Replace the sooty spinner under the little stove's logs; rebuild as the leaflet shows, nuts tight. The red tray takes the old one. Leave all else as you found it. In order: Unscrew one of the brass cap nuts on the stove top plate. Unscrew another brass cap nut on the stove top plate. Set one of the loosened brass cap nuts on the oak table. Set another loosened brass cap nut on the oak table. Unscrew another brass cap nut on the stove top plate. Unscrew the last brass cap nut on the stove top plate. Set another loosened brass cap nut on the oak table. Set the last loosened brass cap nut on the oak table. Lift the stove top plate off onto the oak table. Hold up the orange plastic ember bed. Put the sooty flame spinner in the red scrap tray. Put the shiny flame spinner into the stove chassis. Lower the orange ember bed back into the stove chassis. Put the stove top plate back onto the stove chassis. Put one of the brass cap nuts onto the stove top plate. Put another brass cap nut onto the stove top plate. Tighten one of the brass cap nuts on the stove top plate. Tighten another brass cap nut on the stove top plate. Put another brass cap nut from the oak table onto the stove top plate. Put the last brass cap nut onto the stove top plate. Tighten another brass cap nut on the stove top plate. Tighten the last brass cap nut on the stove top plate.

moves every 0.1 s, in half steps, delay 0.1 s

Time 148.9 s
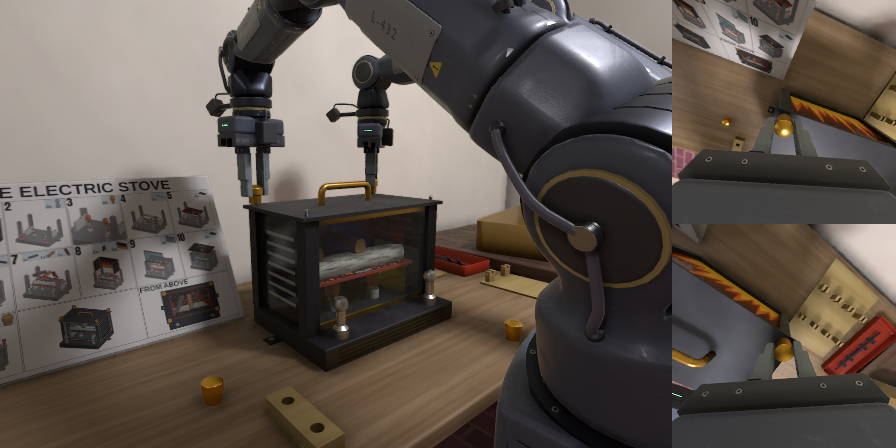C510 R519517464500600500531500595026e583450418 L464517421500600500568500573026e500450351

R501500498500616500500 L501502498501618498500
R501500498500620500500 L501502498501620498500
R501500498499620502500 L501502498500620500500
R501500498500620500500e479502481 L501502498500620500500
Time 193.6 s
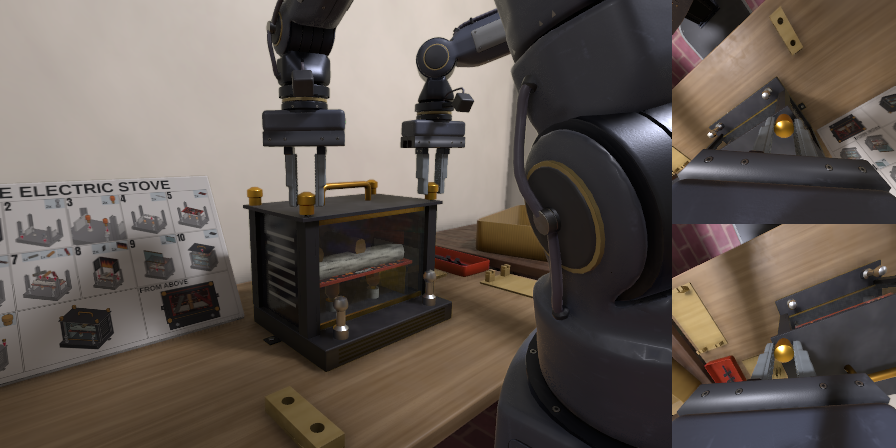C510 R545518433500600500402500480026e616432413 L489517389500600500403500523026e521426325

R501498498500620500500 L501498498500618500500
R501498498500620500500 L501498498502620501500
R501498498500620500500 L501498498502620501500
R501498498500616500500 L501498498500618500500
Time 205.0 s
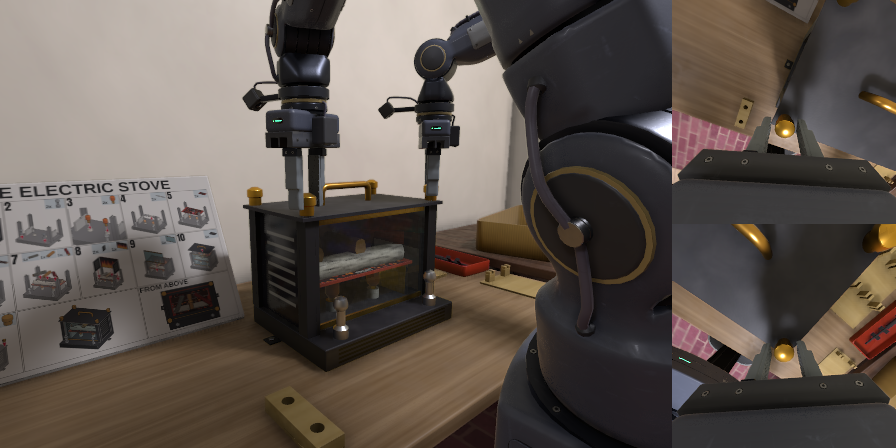C510 R545518433500600500504500600036e612428405 L489518389500600500545500589036e512428321

R501498498500382500500 L501500498500384500500e511498506
R501498498500382500500 L503498497500382500500
R501500498500380500500 L501498498500380500500
R501500498500382500500 L503498500500382500500
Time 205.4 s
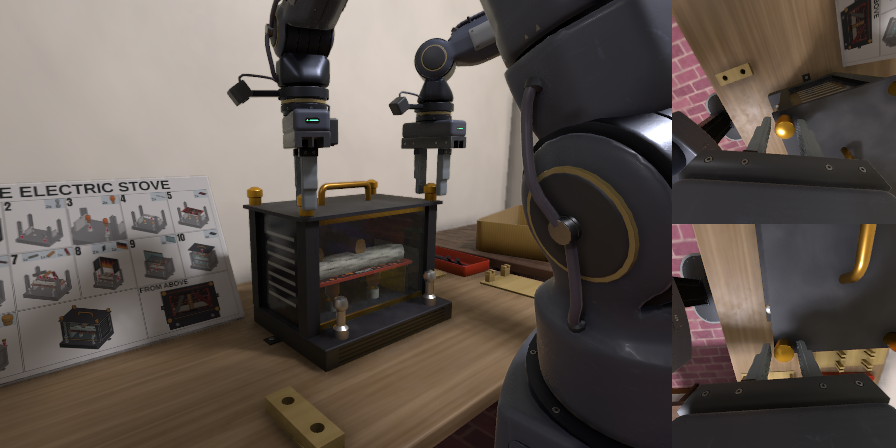C510 R545518432500600500428500570036e614430409 L489518389500600500464500593036e515427322

R501498498500382500500 L501500498500382500500
R501498498500384500500 L501500498500384500500
R501498498500384500500e507506513 L501498498500384500500
R501500498500392500464 L501498498500390500464
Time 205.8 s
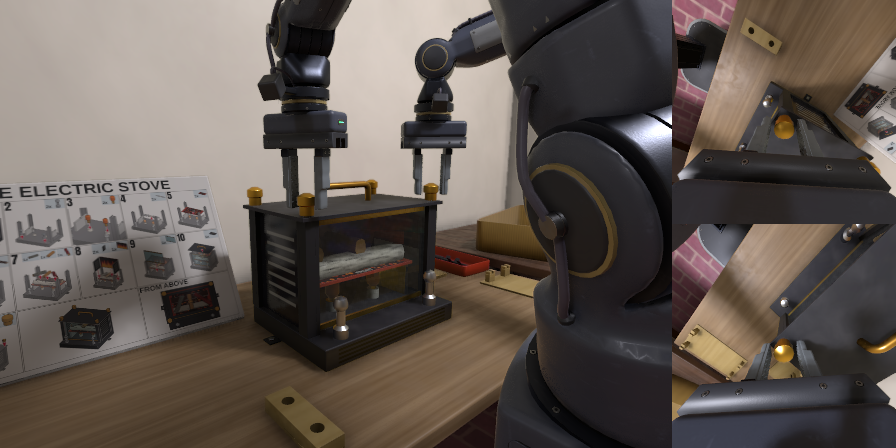C510 R545518432500600500400500493036e616432413 L489518389500600500407500536036e519426324

R501498498499428502500 L501498498500426500500
R501500498500468500500 L501500498500468500500
R501498498
hold
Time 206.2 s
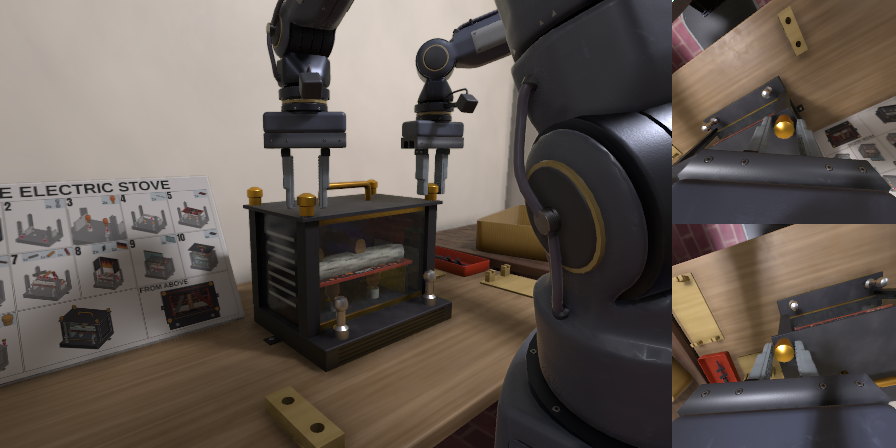C510 R545518433500600500413500452027e616433415 L489518389500600500400500492027e522425326

hold
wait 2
R501498498500546500500 L501498498500546500500
R501498498500592500500 L501498498500594500500
R501498498500616500500 L501498498500616500500
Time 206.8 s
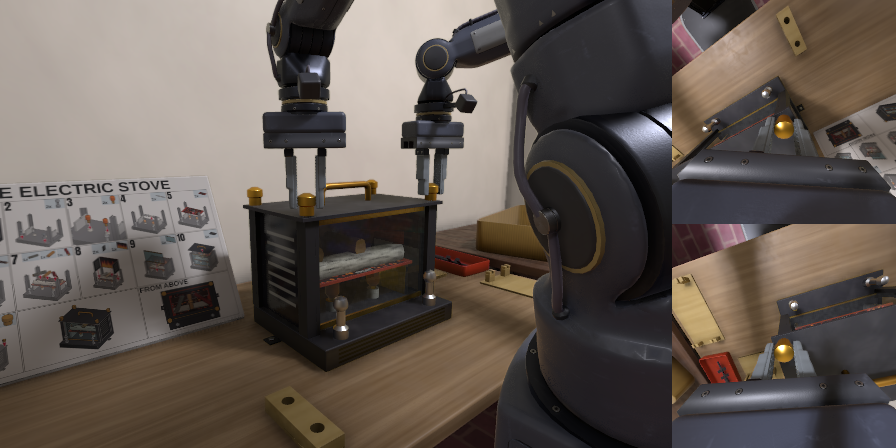C510 R545518433500600500408500461026e616433414 L489518389500600500400500503026e521425325

R501498498500620500500 L501498498500618500500
R501498498500618500500 L501498498502618501500
R501498498500620500500 L503498497502620501500
R501498498500620500500 L503498497502620501500
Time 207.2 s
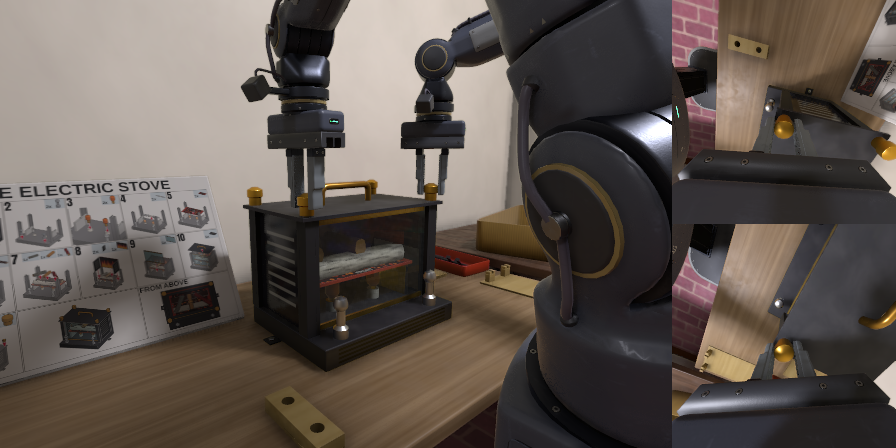C510 R545518433500600500409500541026e615431411 L489518389500600500434500575026e517426323

R501498498500620500500 L503498497502620501500
R501498498500618500500 L503498497500620500500
R501498498500616500500 L503498497500616500500
R501498498500618500500 L503498497500618500500
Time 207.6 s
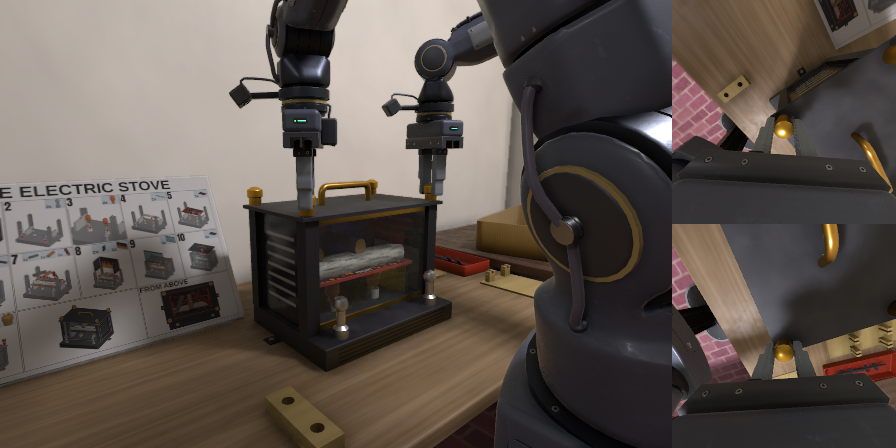C510 R545518433500600500470500595026e613429407 L489518389500600500513500599026e514427321

R501498498500618500500 L503498497500618500500
R501498498500620500500 L503498497500620500500
R501498498500620500500 L503498497500620500500
R501498498500620500500 L503498497500620500500
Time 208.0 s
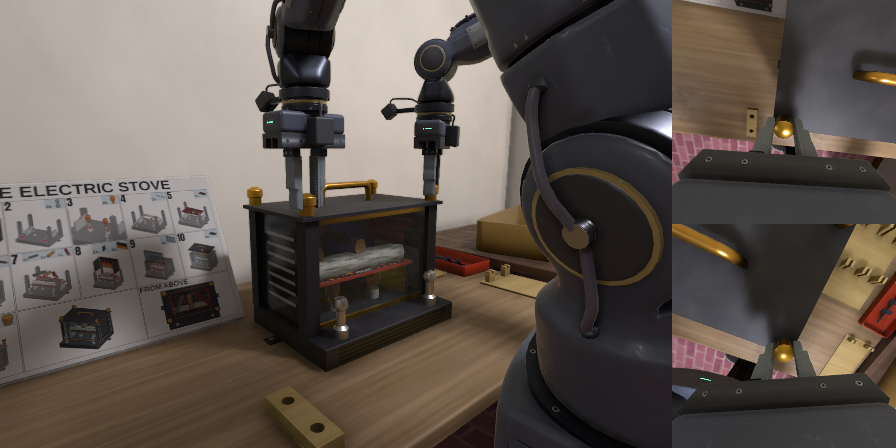C510 R545518433500600500550500587026e610428403 L489518389500600500582500558026e511429320

R501498498500618500500 L501498496500618500500
R501498498500616500500 L501498496500616500500
R501498498500620500500 L501498496500620500500
R501498498500620500500 L501498496500620500500
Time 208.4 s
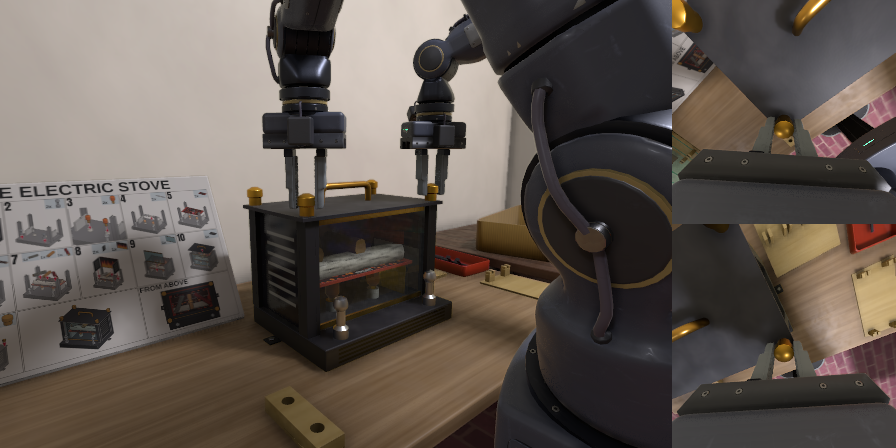C510 R545518432500600500598500521026e608426399 L489518389500600500598500479026e507430318

R501498498500620500500 L501498496500620500500
R501498498500620500500 L501498496500620500500
R501498498500618500500 L501498496500618500500
R501498498500620500500 L501498496500620500500
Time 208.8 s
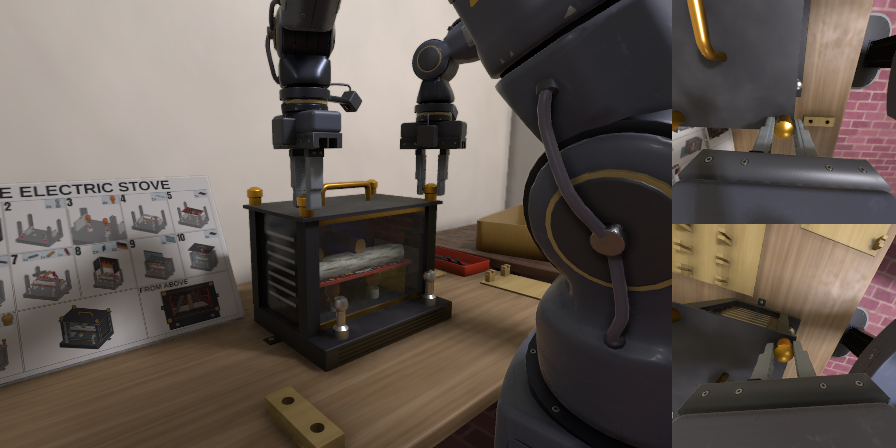C510 R545518432500600500581500442026e604426394 L489518389500600500549500413026e504432317

R501498498500618500500e471500469 L501498496500618500500
R501498498500618500500 L501498496500618500500
R501498498500610500510 L500498497500610500510e477516494
R501498498500572500500 L500498497500572500500
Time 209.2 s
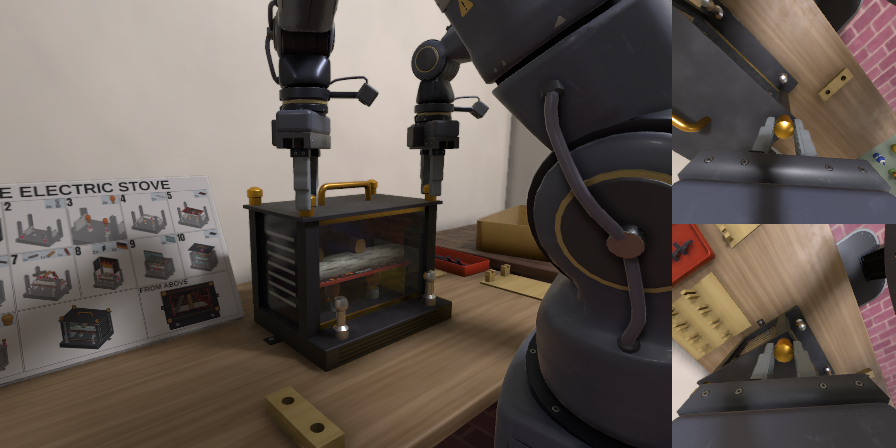C510 R545518433500600500510500401026e600425388 L489518389500600500468500405026e501433316

R501498498500532500500 L500498497500532500500
L500498497500508500500
R501498498500494500500 L501498498500494500500
R501500498500454500500 L503500500500454500500
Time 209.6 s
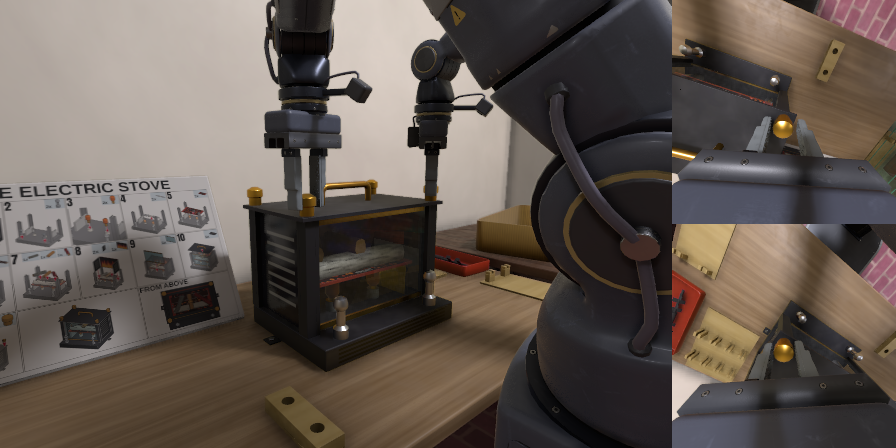C510 R545518432500600500477500403036e598426385 L489518389500600500438500421036e498435315

R503500500500412500500 L503500500500412500500
R503498500500388500500 L504498498500388500500
R504498498500384500500 L503498500500382500500
R501498498500382500500 L503498500500382500500
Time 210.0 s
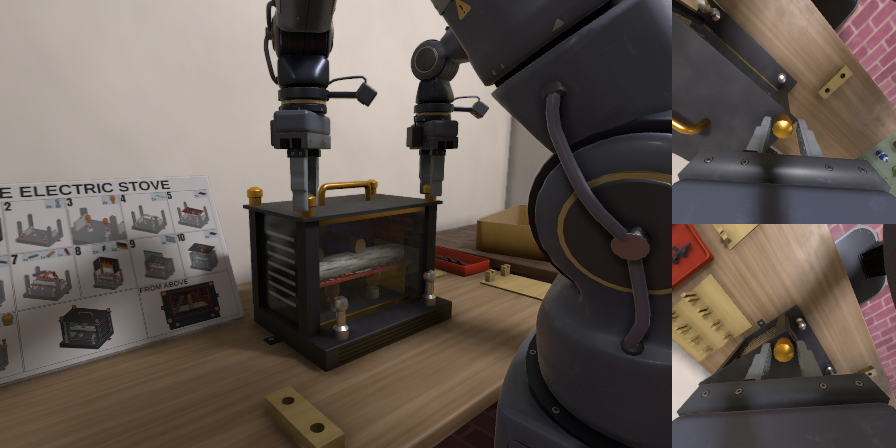C510 R544518432500600500528500404036e601426389 L489518389500600500485500401036e501434315

R503500500500384500500 L501498498500384500500
R503500500500380500500 L501498498500380500500
R503498500500380500500 L501498498500380500500
R501498498500380500500 L503498500500380500500
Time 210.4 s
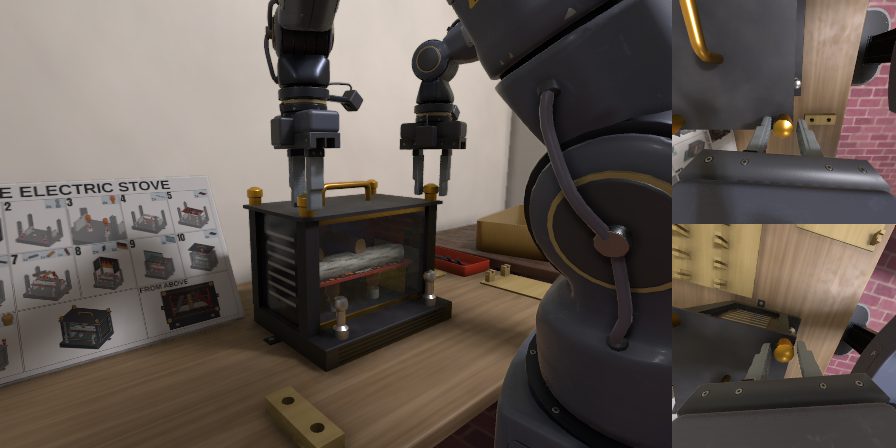C510 R545518433500600500590500456036e605426395 L489518389500600500563500422036e504431317

R501498498500382500500 L503500500498382499500
R501500498500384500500 L501500498498384499500
R501498498500382500500 L501498498500380500500
R501498498500382500500 L501498498499382502500
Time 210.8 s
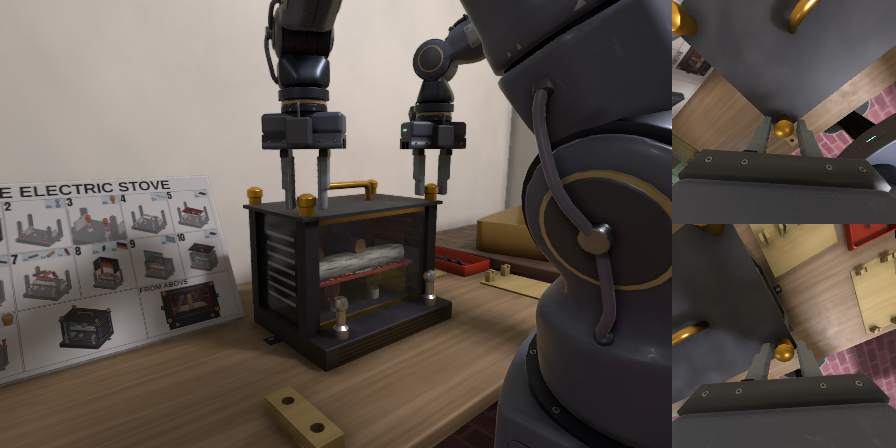C510 R545518433500600500593500538036e608427399 L489518389501600500600499495036e508430319

R501498498500382500500 L501498498500382500500
R501500498500382500500 L501498498500382500500
R501500498500384500500 L501498498500382500500
R503498497500384500500 L501498498500384500500
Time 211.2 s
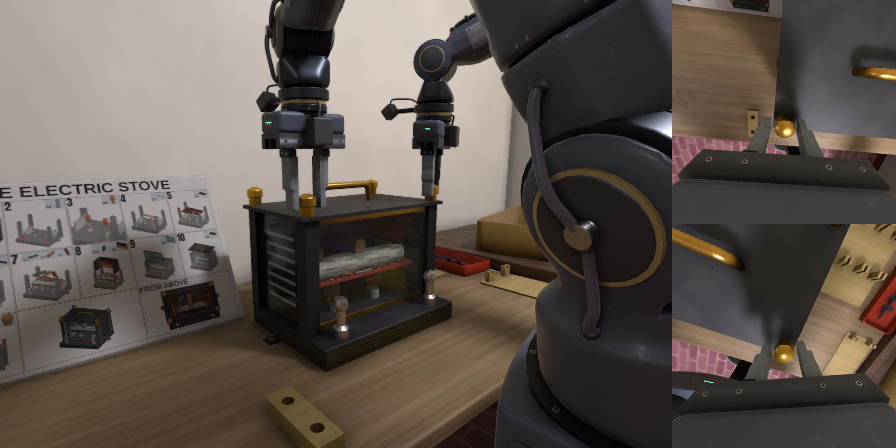C510 R544518433500600500534500594036e611428404 L489518389500600500570500571036e511428320

R503498500500380500500 L503500500500382500500
R501498498500382500500 L501500498500382500500
R501500498500380500500 L501498498500380500500
R501500498500382500500 L501498498500382500500
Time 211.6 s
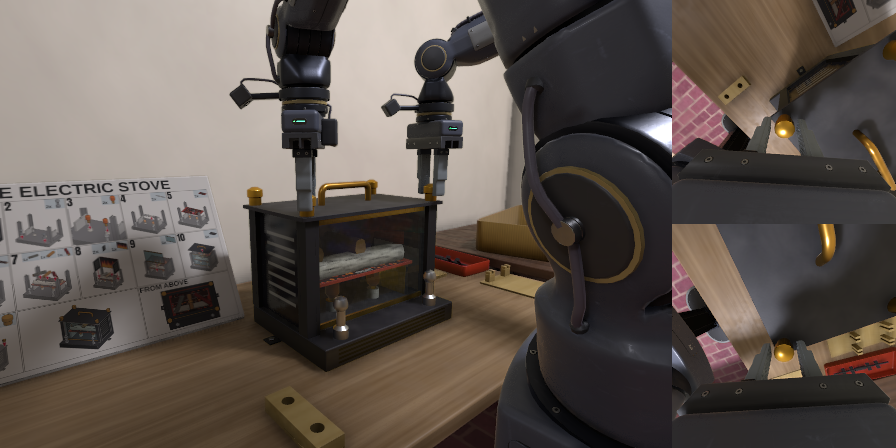C510 R545518432500600500445500583036e614430409 L489518389500600500484500599036e516427322

R501500498500382500500 L503498500500382500500
R501498498502382501500 L501500498500382500500
R501498498502384501500 L501498498500384500500
R501498498500384500500 L501498498500382500500
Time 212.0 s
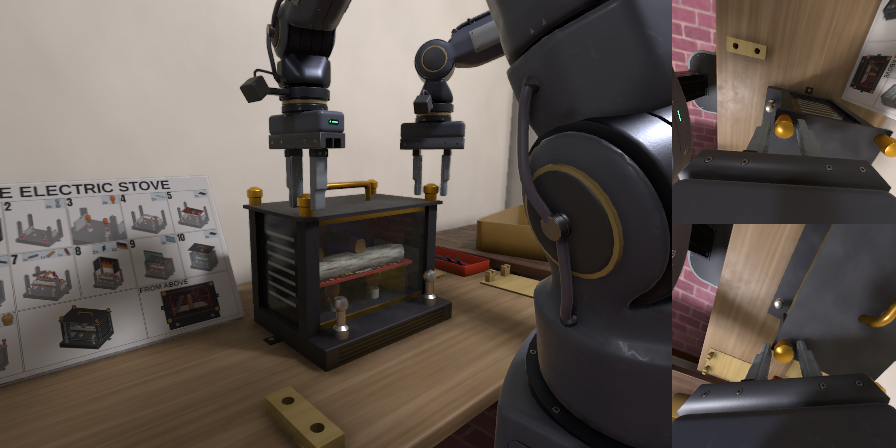C510 R545518432500600500403500525036e615432412 L489518389500600500422500563036e519426324

R501498498500392500464 L501498498500392500464
R501498498500426500500 L501500498500426500500
R501500498500466500500 L501500498500466500500
L501498498
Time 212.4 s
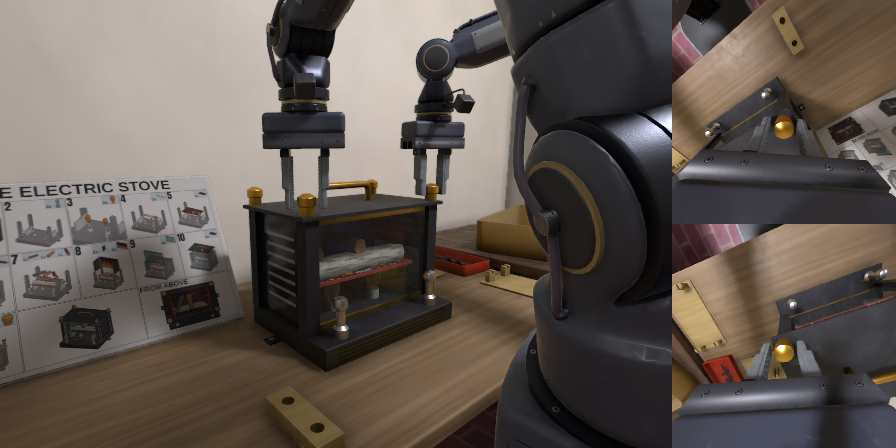C510 R545518432500600500412500453036e617434416 L489518389500600500400500494031e523425326

L501498498
hold
hold
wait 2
R501498498500546500500 L501498498500546500500
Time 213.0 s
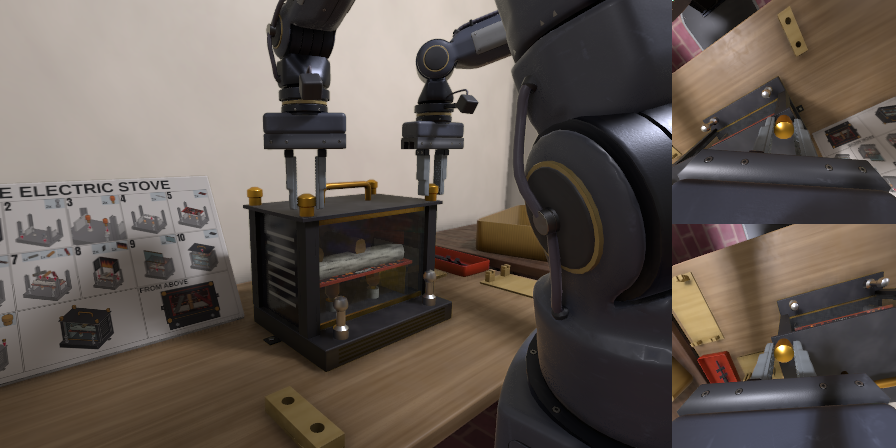C510 R545518433500600500412500452026e617434416 L489518389500600500400500493026e523425326

R501498498500592500500 L501498498500592500500
R501498498500614500500 L501498498500616500500
R501498498500616500500 L501498498500618500500
R501498498500620500500 L501498498500620500500
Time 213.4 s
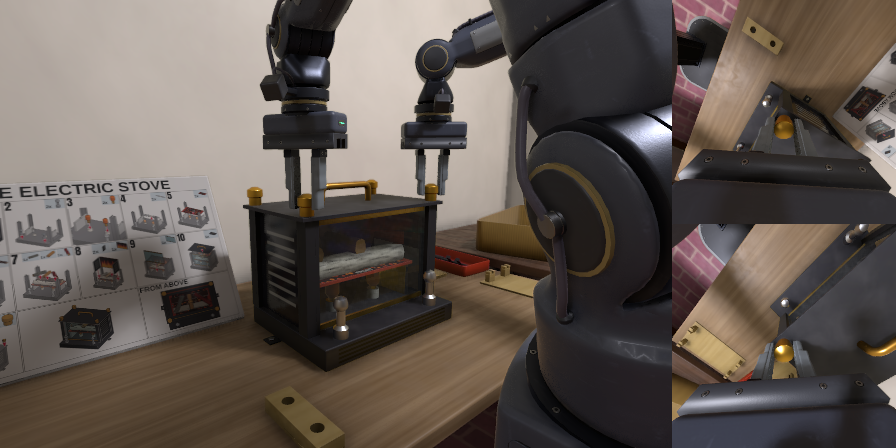C510 R545518432500600500401500511026e616432413 L489518389500600500415500552026e520426325

R501498498500618500500 L501498498502616501500
R501498498500616500500 L503498497500616500500
R501498498500618500500 L503498497500618500500
R501498498500620500500 L503498497501620498500
